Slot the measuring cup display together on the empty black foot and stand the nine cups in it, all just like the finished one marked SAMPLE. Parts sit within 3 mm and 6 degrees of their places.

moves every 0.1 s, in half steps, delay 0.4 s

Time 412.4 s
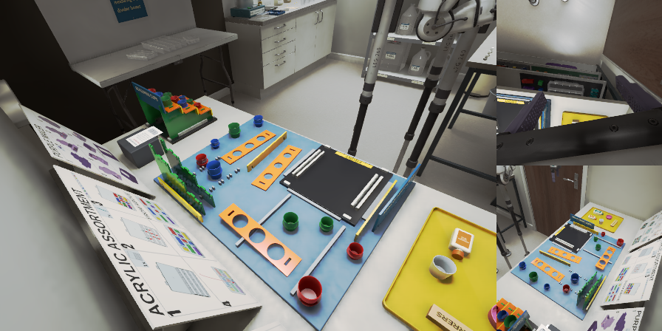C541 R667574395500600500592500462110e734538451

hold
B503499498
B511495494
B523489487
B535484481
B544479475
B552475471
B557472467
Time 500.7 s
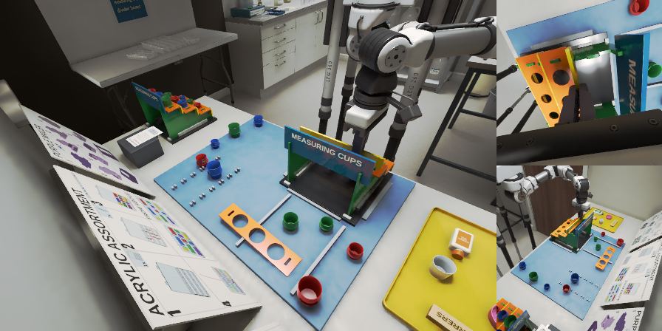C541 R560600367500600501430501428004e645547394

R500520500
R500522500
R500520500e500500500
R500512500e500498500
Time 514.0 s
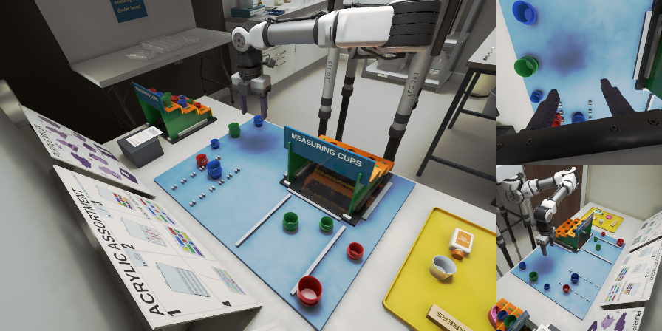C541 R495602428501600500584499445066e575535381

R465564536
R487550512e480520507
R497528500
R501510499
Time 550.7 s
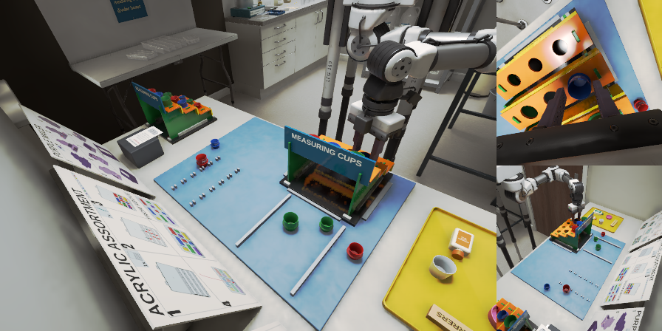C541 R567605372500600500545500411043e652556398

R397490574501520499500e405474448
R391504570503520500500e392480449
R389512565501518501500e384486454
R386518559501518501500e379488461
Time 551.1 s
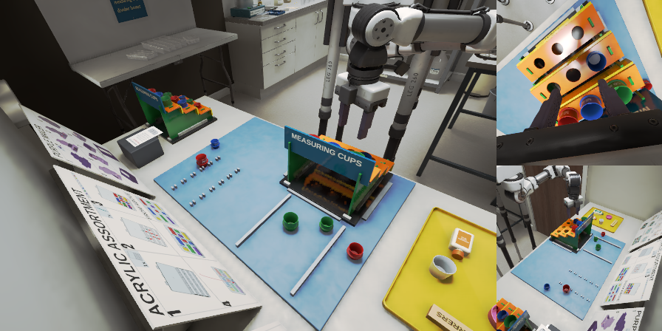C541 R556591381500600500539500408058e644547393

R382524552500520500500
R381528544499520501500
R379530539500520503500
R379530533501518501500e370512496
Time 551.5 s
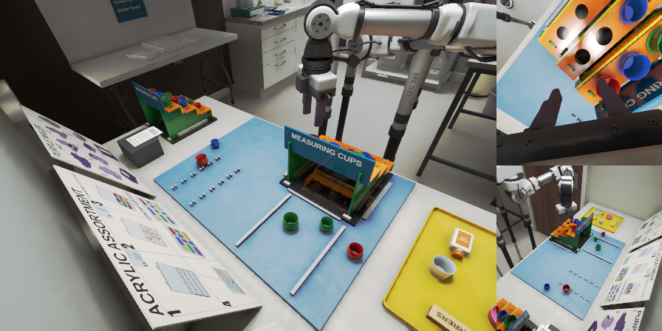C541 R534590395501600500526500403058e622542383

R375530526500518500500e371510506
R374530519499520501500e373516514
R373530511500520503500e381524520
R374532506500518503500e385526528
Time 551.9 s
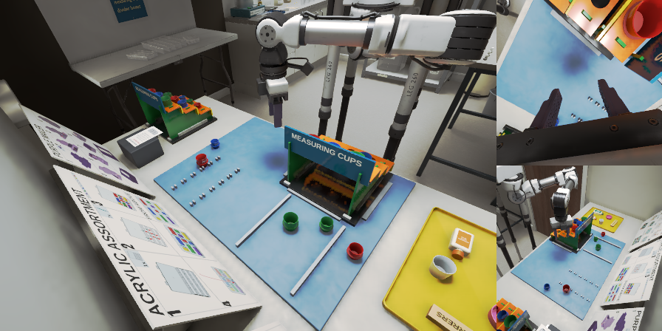C541 R510596405501600500512500401058e595542378

R374534500500518503500e389528535
R374538494499518501500e391530544
R386548489499516501500e401538545
R404562489499514501500e420542542
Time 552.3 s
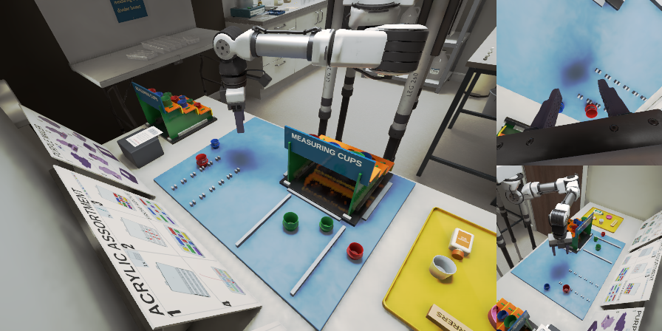C541 R484602410501600500499500400058e568545380

R436566488500510503500e446536530
R468556491
R491536492
R500518497
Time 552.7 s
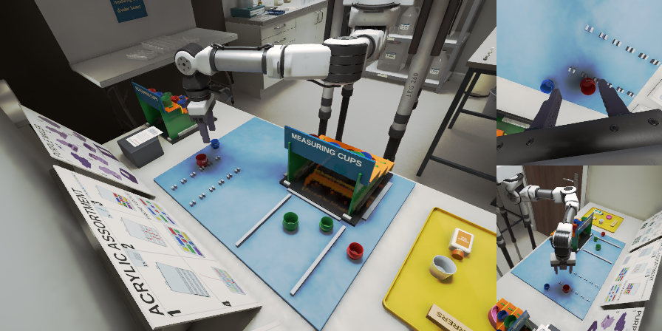C541 R459610410501600500486500401058e546552389

hold
hold
R501514499
R503528497499500499500
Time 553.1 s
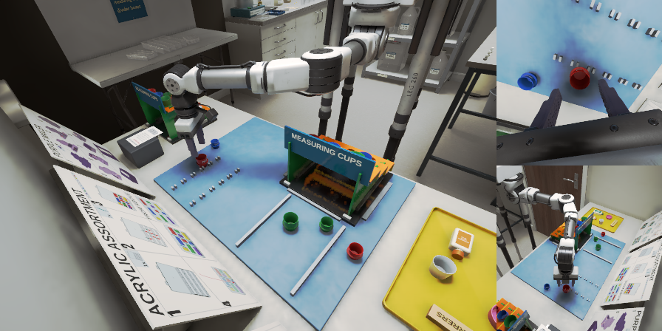C541 R450621409501600500482501402058e538558393

R501538499
R500538500
R500532500
R501522499
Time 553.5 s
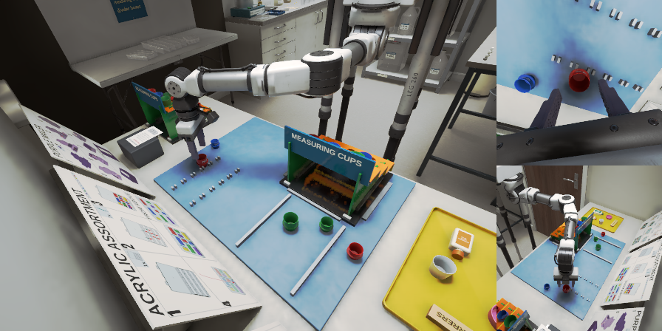C541 R450623408500600500482500402058e539559393

hold
R500504500
hold
R500500500500500500473
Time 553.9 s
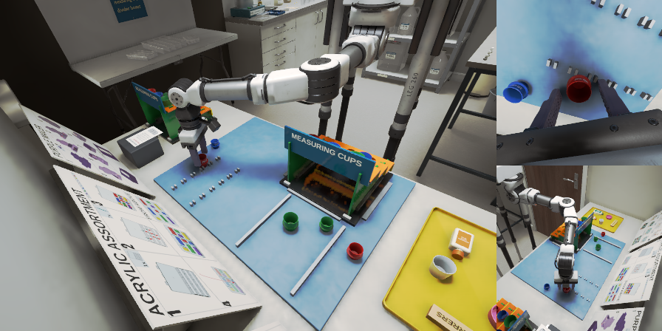C541 R450630408501600500482500402058e538563393

hold
hold
hold
hold
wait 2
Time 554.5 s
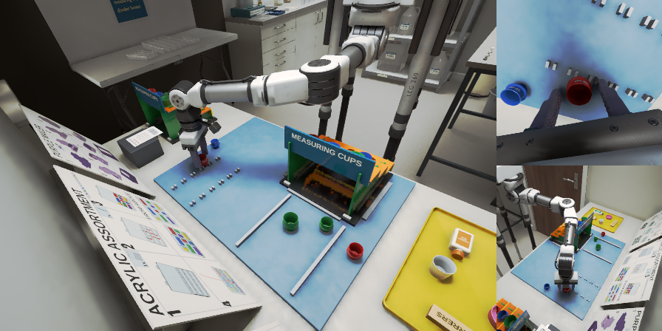C541 R450631408501600500482500402058e538564393

hold
R500492500
R500476500e500484500
R513456502500496500500e510468493
R535440509500486500500
R543446509500486500500
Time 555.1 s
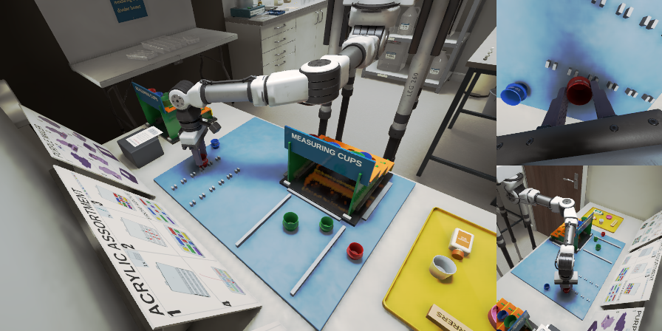C541 R450631408501600500482500402036e538564393

R527468506501492499500
hold
hold
hold
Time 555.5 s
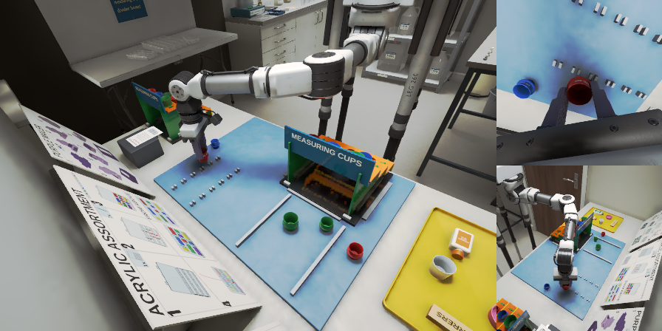C541 R453623409501600499486499401036e541558391

R506482500500498500500
R515466502500494500500
R543450509500484500500
R573444515500474500500e561458472
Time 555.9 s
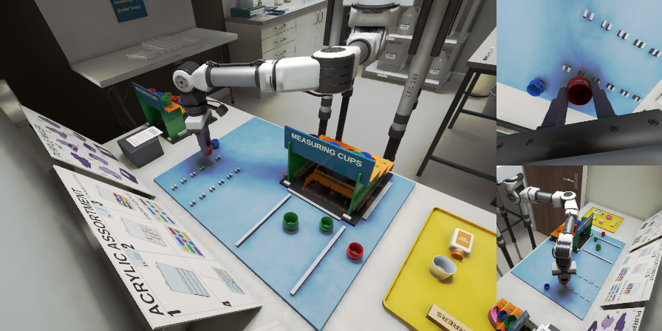C541 R457619410501600500489500401036e544556389

R603448516500464500500e588454464
R620456514501458499500e600460464
R628466509501454499500e612470467
R630468502501452499500e619470474
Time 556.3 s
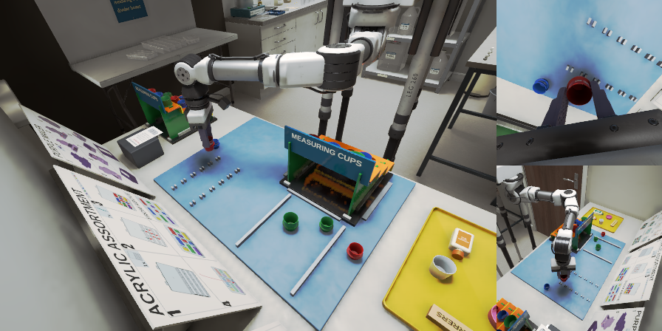C541 R460613411501600500495500400036e547554388

R631468493501452499500e624470483
R630470483501452499500e629472492
R627470475501450499500e636474502
R625470466501450499500e640478512
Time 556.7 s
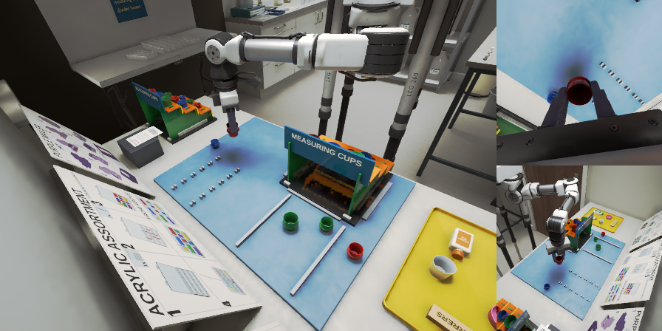C541 R483604413500600500523500403035e567545381

R621470456501450499500e642482523
R619470447501450499500
R615476437501450499500
R612482430501452499500e628502550
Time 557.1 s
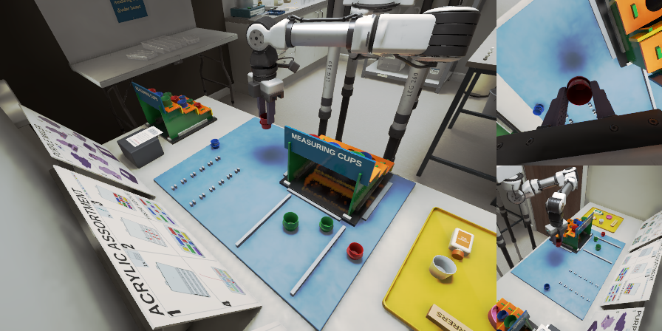C541 R510597410500600500555500416035e594539378

R606498421501452499500e616506555
R599514422499456499500
R573542437499466499500
R545560457499478499500
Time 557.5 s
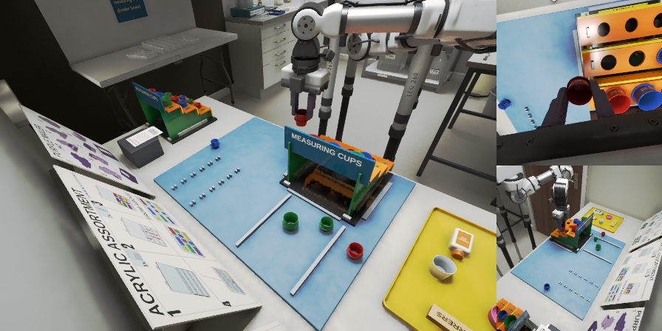C541 R534591400500600501580500440036e623537385

R521562479
R506546492
R500524500
R500508500500500500500
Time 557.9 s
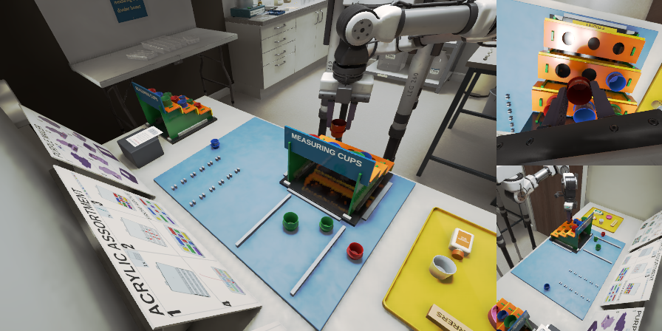C541 R554594385500600501594500467036e643541395

hold
R500500500
hold
R499506501496500498500
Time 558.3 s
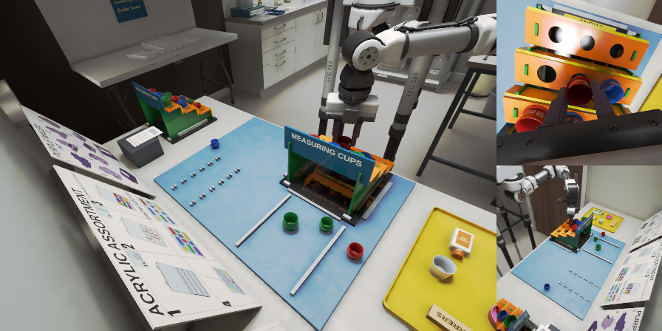C541 R556604383500600501596500471036e646546395

R499512501495500497500e493490498
R499520501e496492498
R500522500e499502499
R500522500e500510497
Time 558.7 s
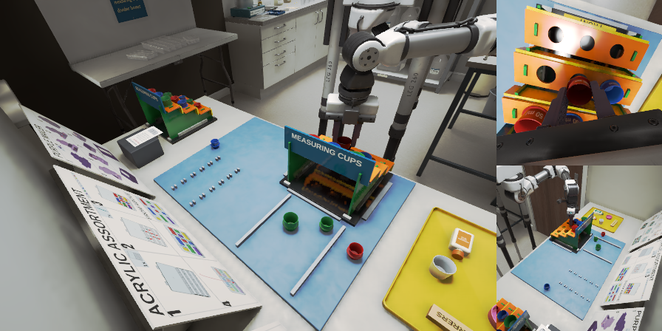C541 R557604383500600501596500471036e646546395

R500516500e497510497
R500508500
hold
hold
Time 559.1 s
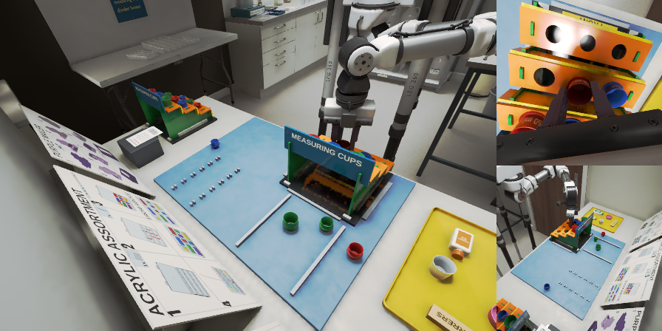C541 R556608383502600498596498471036e645545394

R500500500500500500510
R500500500499500499508
hold
R500500500500500500500
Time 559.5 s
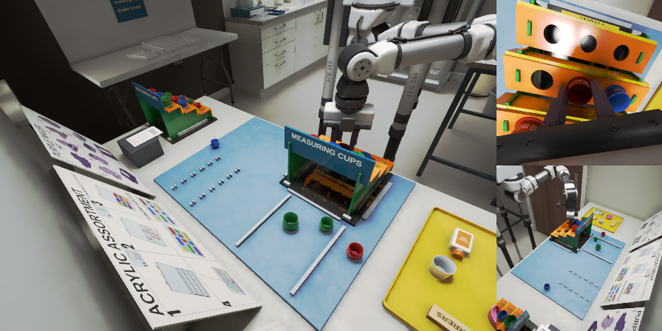C541 R556610383502600498596498471036e645546394

R500498500
R500484500
R500464500
R497440497500496500500
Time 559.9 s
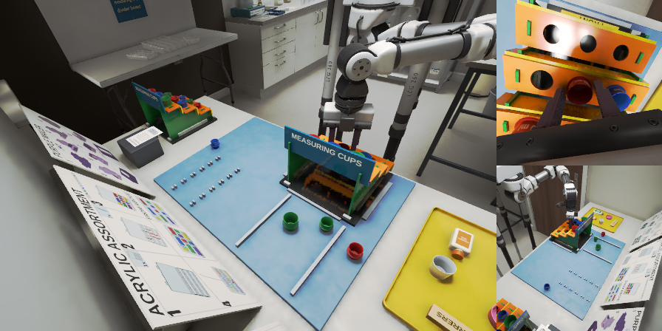C541 R556610383502600498596497471046e644546394

R492422491500492500515
R479408476500478500500e475448499
R463402461500464500500e455438492
R442414442501446501500e434438484
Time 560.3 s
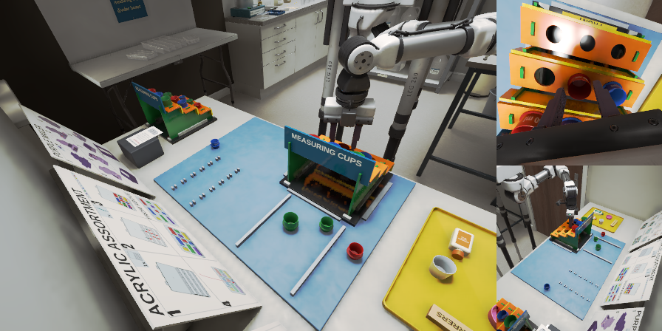C541 R556605383502600498596497471044e645545394

R429436427501430501500e417468467
R418462415501420501500e406494455
R413486412501416501500e402496459
R414512410500416503500
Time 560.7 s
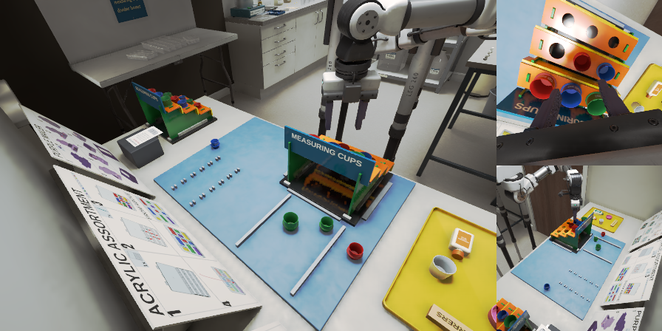C541 R551586377502600498600498490059e640535394

R417536413499418501500
R428568425499430501500
R440594439499442501500e436540474
R460614455497458503500e459548478
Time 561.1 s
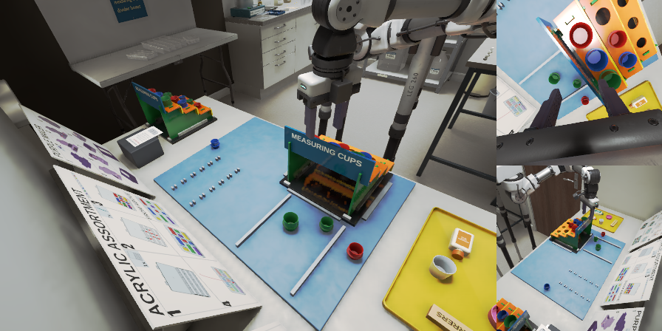C541 R534579360502600501589498546059e621531386

R472620469496472501500e473554481
R484620482499484501500e485558484
R491608492499492501500e491552487
R497584497e498540491
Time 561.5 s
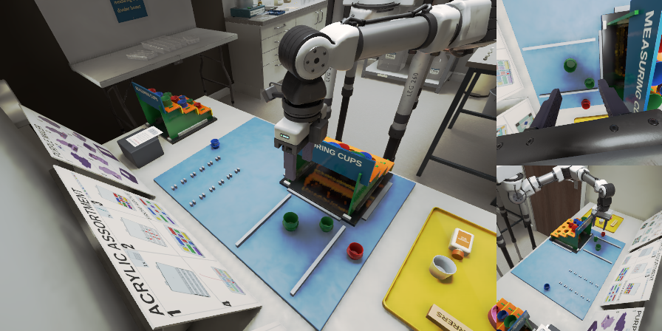C541 R520593345501600502558498581059e604536380

R500556500
R500528500
hold
hold
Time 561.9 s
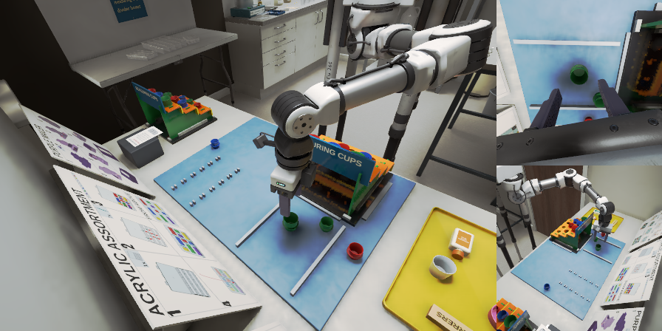C541 R517616342500600501549499587059e599546377

hold
R500512500
R503526500501500499500
R501536501
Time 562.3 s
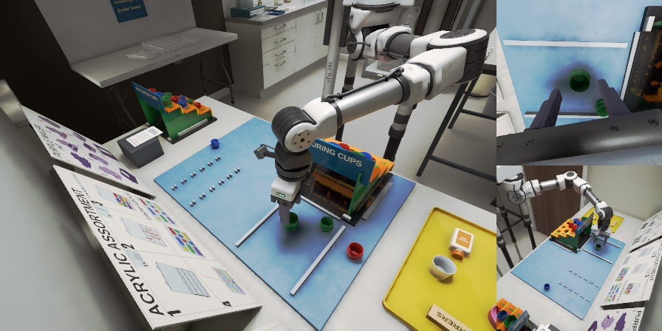C541 R517622342500600500549500587059e599550376

R500536500
R500532500
R501522499
R500512500
hold
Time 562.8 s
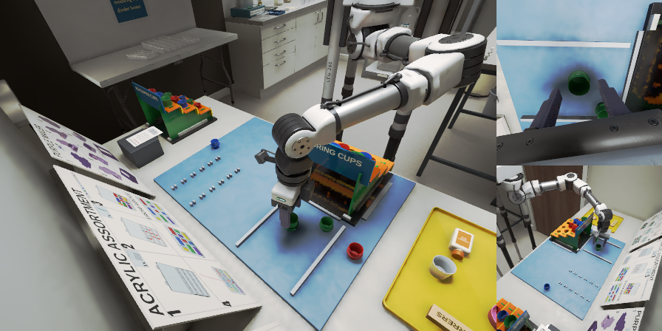C541 R517626342501600501549499587059e599553376

hold
R500498500500500500473
hold
hold
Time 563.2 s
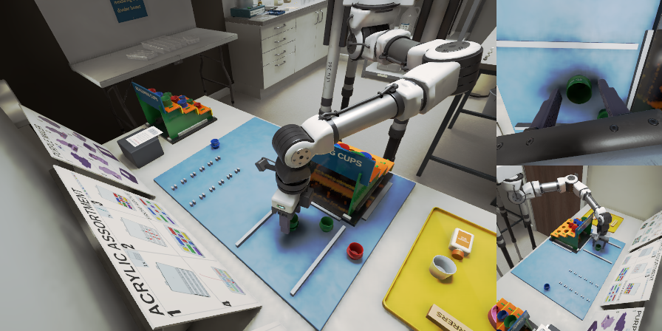C541 R517631342501600501549499587059e599556375

hold
hold
hold
R500498500
R500484500e499484501
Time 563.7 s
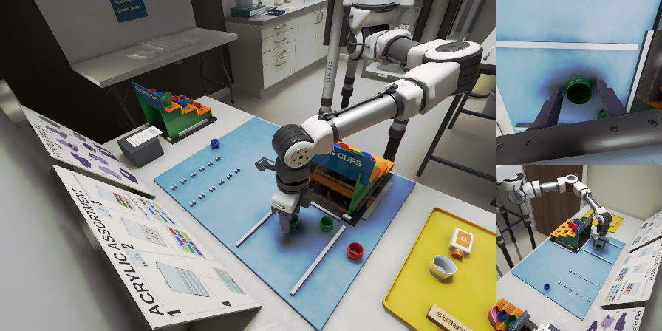C541 R517631342501600501549499587047e599556375

R500462500
R501432501500502500500
R503416503500504500500
R501440501
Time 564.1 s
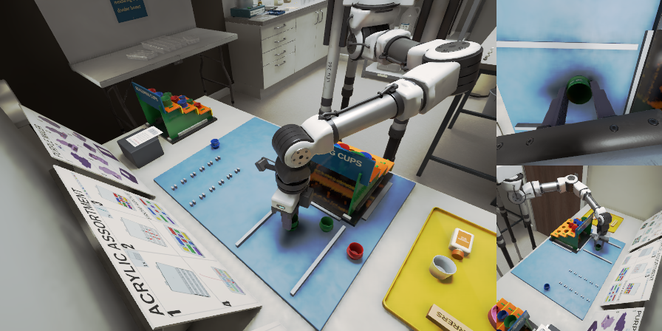C541 R517630342501600501549499587036e599556375

hold
hold
R500502500
hold
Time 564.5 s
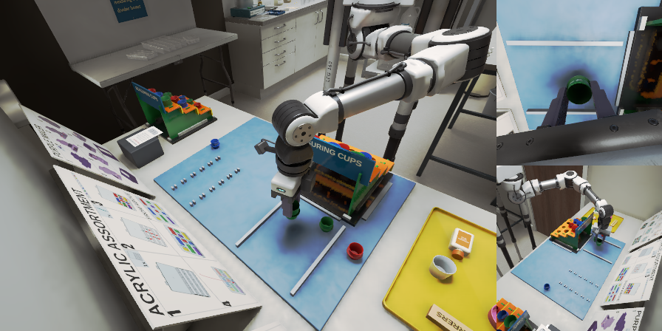C541 R517616342500600501551499586036e600549376

hold
hold
R501500501
hold
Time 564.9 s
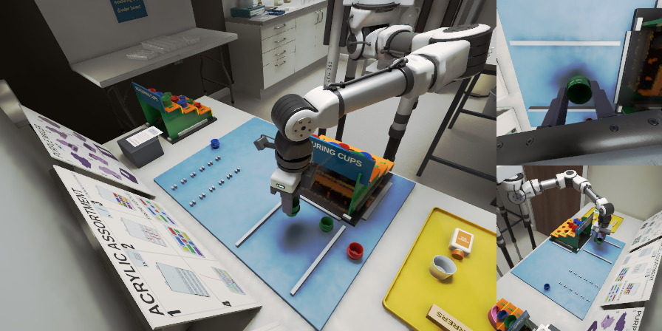C541 R517616342501600501551499586036e600548377

hold
hold
R500480500e500484503
R500458500500502500500e500472506
R504424504500506500500e504458510
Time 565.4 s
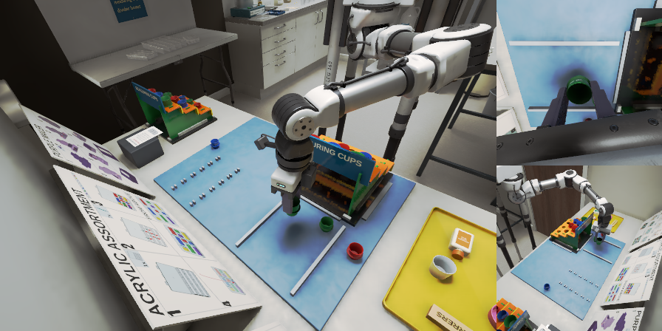C541 R518616343501600501551499586036e600548377

R508400512500512500500e509452513
R513380523500526500500e519446518
R521378538500542500500e527446521
R532390557500564500500e538454522
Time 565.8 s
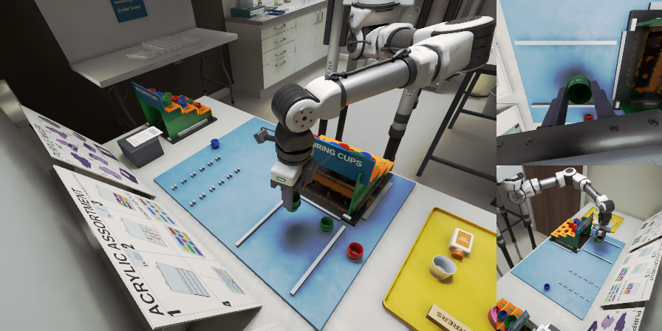C541 R518610343501600501552499586036e600545377

R541410573501582499500e553466523
R548438583501594499500e560484519
R549464588501598499500e562502515
R550488589501600499500e560518510
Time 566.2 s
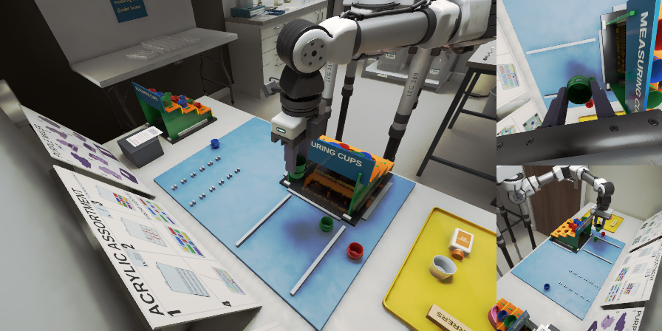C541 R521586349500600500570500572036e604534381

R550504589501602499500e558530507
R550520589501602499500e555542504
R549536588501598499500e552556501
R545564580501592499500e551552506
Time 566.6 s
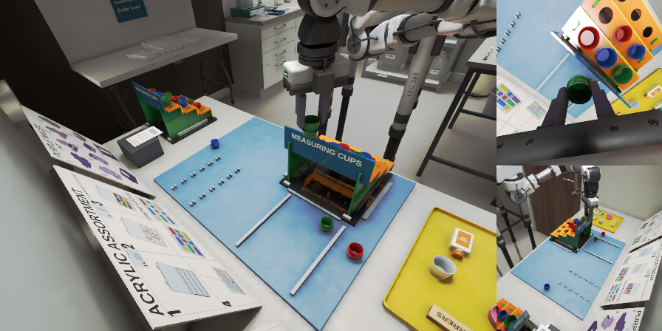C541 R531574366500600500599500513036e616530385

R539590570501580499500e548538511
R526604550503554500500e536538508
R514598528503530500500e521544500
R504576510
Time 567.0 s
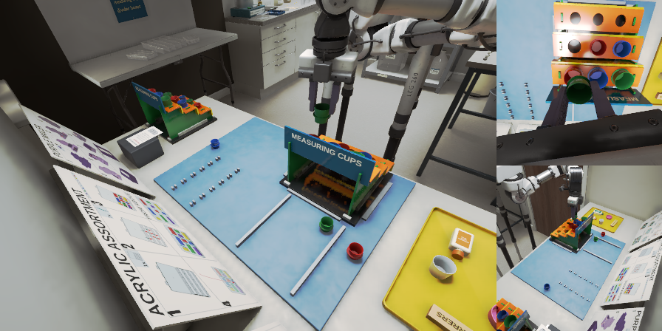C541 R541579384500600499584500446036e627538386

R500552503
R501526501
hold
R500500500
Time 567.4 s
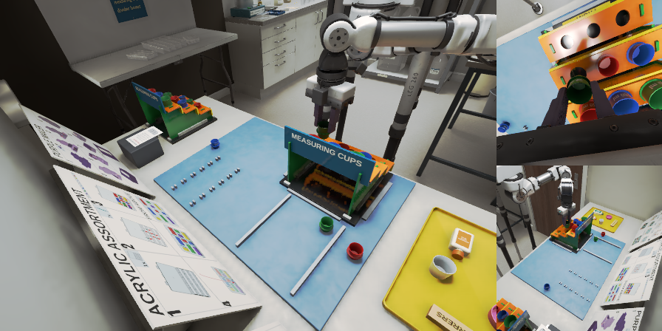C541 R545599392501600501560500420036e635547387

hold
hold
hold
R500506500
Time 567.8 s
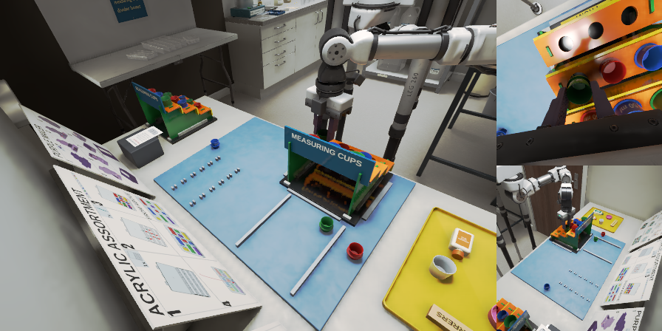C541 R545604393500600500560500420036e635550387

R500514500500502500500
R500522500
R500526500
R500524500
R500518500
hold
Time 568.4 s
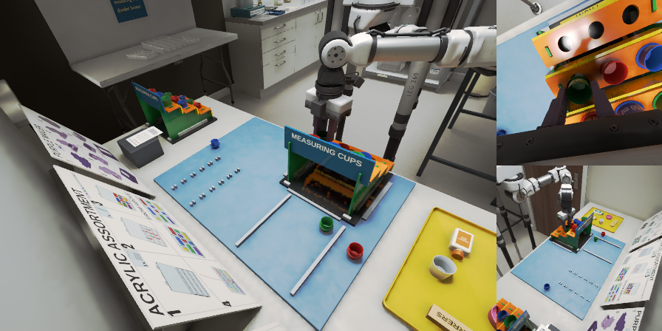C541 R545606392501600500560500420036e635551387

hold
R500502500500500500510
R500502500500500500508
hold
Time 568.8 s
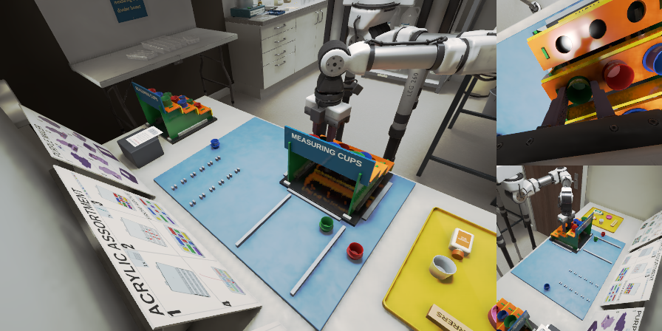C541 R545610392500600501560500420036e635554386

hold
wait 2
R500496500
R501480499
R500460497
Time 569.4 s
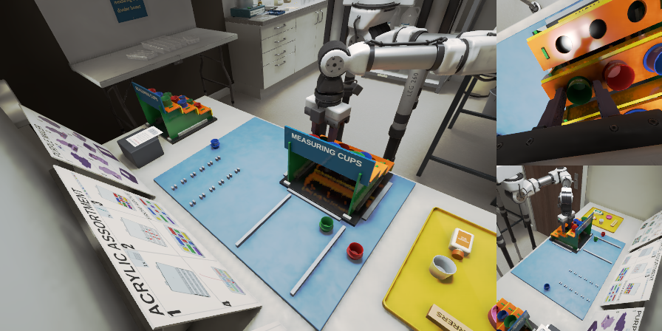C541 R545610392500600501560500420044e635554386

R502434487e501464507
R502416472500500500508e500456508
R503408441e501462507
R506414411e496470504
R508434386e489480499
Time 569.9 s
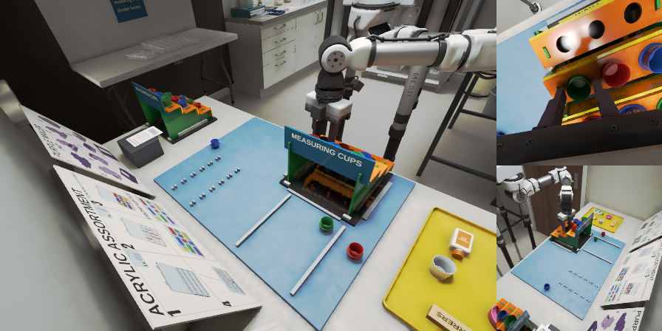C541 R546606392500600500560500420044e635552387

R508452374e481488493
R507470367e474492489
R508484364e469472493
R509504363e464478489
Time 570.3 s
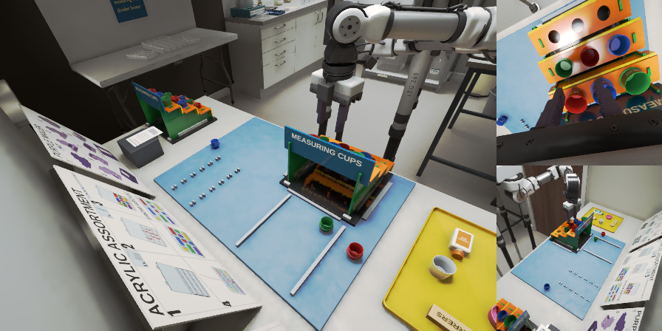C541 R546588381500600501560500420052e635544388

R509522366e459502481
R508554377e459530475
R506582393e465546475
R505608418e472556477
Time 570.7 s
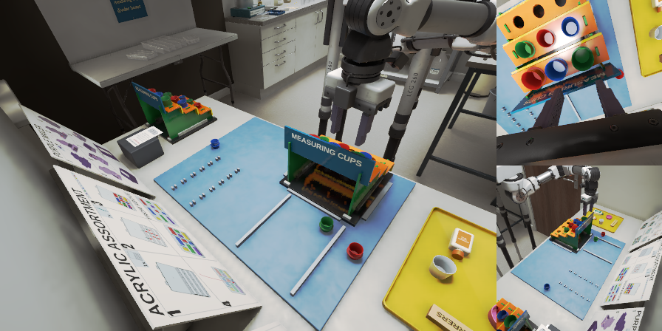C541 R548581355500600502560501420052e630541386

R503624441e481562482
R501628465e492564488
R500620482e499568493
R499594493e503562497
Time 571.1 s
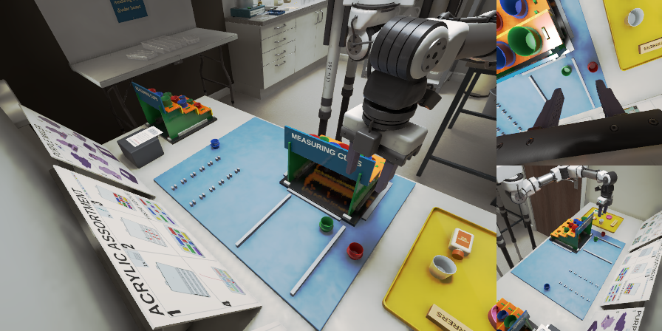C541 R550590330500600502560501420052e621545382

R500564497e501540499
R500530500
hold
hold
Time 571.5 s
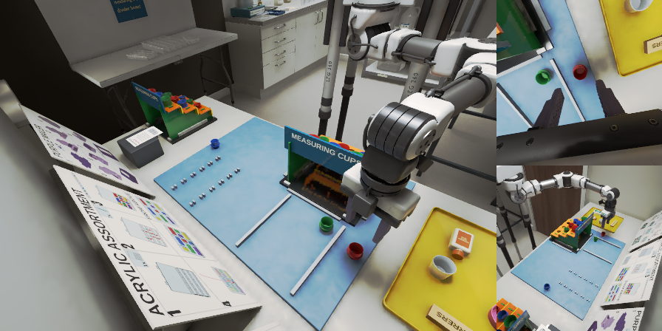C541 R550614321500600501560501420052e619558379

R500500500
R500502500
R500514500
R500528500
